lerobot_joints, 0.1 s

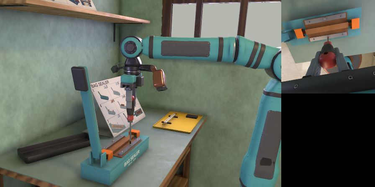R joints -30 -12 103 0 89 -169, 470 236 1046, 0 0 -100, 32 -95 0, 31. Camera -184 1004 1305, 61 -77 -21, -78 -63 3
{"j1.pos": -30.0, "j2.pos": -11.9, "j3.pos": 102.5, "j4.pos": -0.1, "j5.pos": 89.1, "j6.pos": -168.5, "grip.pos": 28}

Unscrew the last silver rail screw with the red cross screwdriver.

{"j1.pos": -30.0, "j2.pos": -11.9, "j3.pos": 102.8, "j4.pos": 0.0, "j5.pos": 89.1, "j6.pos": -168.8, "grip.pos": 20}
